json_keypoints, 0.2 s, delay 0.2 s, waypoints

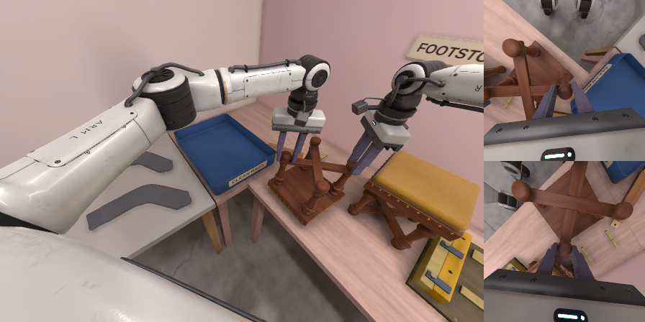R 591 -194 938, -1 0 -100, 99 15 -1, 36. L 557 16 937, 0 1 -100, -22 98 1, 39. Base. Camera 146 27 1314, 66 23 -72, 33 -94 0
{"right": {"points": [591.8, -193.9, 1058.3, 563.3, -198.4, 938.5, 618.3, -190.3, 938.1]}, "left": {"points": [557.0, 14.8, 1056.7, 550.5, 44.5, 936.9, 563.5, -13.4, 936.5]}, "base": [0.0, 0.0, 0.000]}

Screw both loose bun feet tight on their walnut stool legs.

{"right": {"points": [592.6, -192.3, 1058.3, 553.6, -198.4, 938.5, 630.4, -186.9, 938.1]}, "left": {"points": [557.0, 13.8, 1056.9, 548.9, 52.0, 936.8, 565.4, -24.4, 936.9]}, "base": [0.1, 0.1, 0.000]}
